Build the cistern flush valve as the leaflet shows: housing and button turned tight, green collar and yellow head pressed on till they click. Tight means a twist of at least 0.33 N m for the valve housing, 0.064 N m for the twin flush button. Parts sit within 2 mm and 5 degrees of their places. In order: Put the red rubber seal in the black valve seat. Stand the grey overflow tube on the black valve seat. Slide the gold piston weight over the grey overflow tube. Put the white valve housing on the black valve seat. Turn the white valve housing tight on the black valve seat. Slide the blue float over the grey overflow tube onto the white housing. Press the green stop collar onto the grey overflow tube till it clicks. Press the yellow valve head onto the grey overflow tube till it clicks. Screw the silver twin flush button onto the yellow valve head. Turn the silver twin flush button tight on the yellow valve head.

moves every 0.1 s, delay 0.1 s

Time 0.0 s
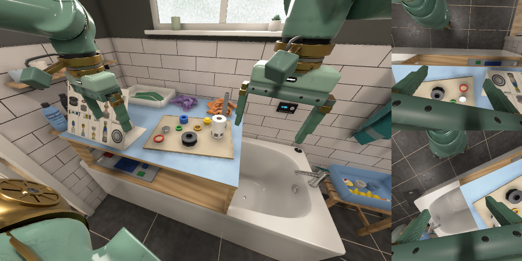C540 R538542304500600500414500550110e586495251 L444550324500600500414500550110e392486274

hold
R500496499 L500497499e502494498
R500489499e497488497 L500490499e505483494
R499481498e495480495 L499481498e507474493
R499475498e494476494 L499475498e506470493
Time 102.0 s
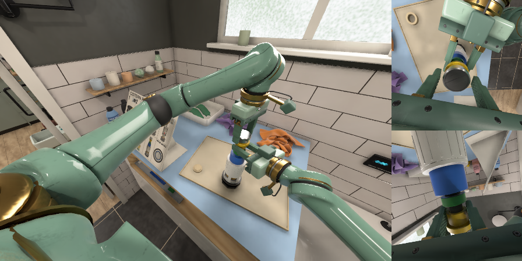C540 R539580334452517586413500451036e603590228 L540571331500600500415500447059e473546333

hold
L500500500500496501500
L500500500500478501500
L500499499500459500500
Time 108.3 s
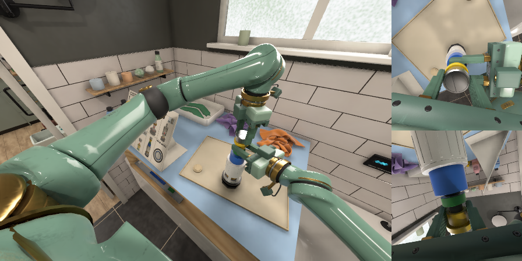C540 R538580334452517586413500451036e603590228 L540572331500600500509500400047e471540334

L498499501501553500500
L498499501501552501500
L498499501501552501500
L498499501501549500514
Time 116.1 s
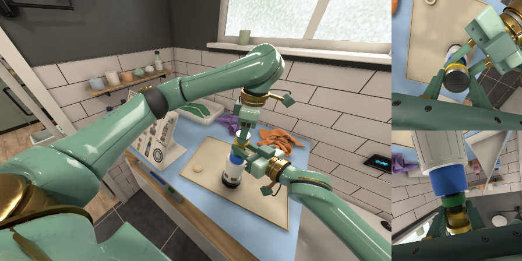C540 R538580334452517586413500451036e603590228 L540572331500600499455500411047e471540334

L499499501501503501500
L499499501501503501500
L498498501501503501500
L498498501501504500500
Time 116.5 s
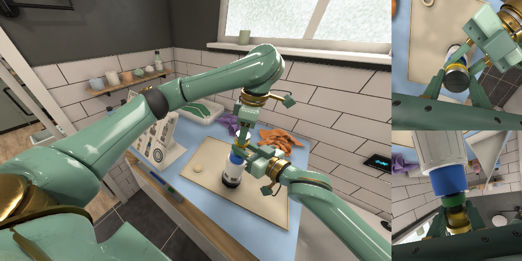C540 R538580334452517586413500451036e603590228 L540572331500600499451499413047e471541334

L498498501501504500500
L498498501501503501500
L498498501501503501500
L498498501501504501500
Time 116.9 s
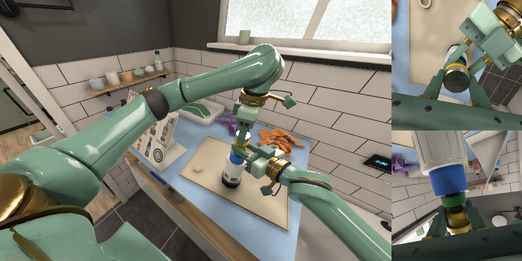C540 R538580334452517586413500451036e603590228 L540572331500600499446500416047e471541334

R499500500500500500500 L499500500500500500500
hold
L500500499
hold
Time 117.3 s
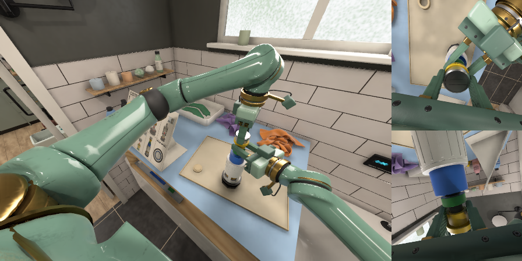C540 R538580334452517586413501451036e603590228 L540572331500600499445499417047e471541334

hold
R500500500500500500534 L500499500500499500522
hold
hold
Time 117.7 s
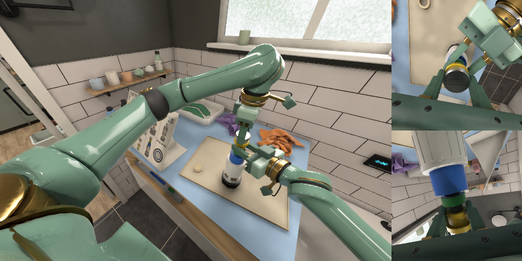C540 R538580334452517586413500451048e603590228 L540572331500600499445499416055e471541334

L499500499
R499499499
hold
hold
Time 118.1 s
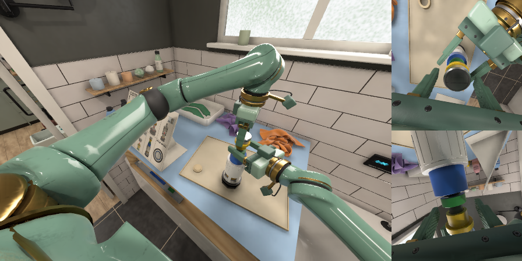C540 R538580334452517586413500451070e603590228 L540572331500600499446499416069e471541334

R501499498 L500497500
R506499490 L500485499
R511499480 L500473499
R517500470 L498472497
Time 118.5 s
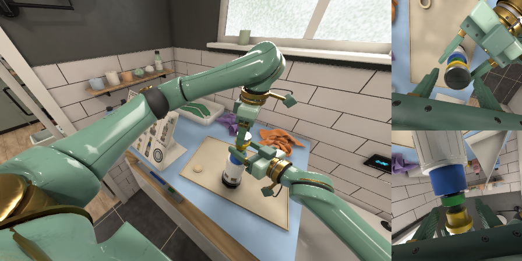C540 R539580332452517586413500451070e604590226 L540570331500600499446499416069e471539334

R520500465 L496478495
R521500463 L492486493
R521499464 L487492490
R518499468 L478498483500501500500
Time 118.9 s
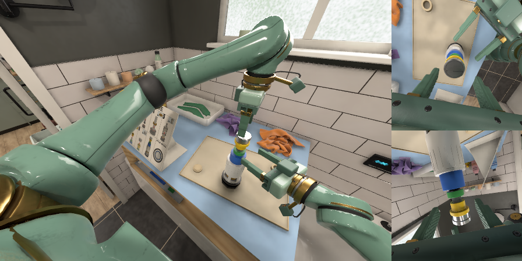C540 R547580318452517586413500451070e612587212 L538560330500600500446500416069e470531334

R514499475 L470501477
R507499485 L469500477500500500500
L475498481
R500500500 L486498489
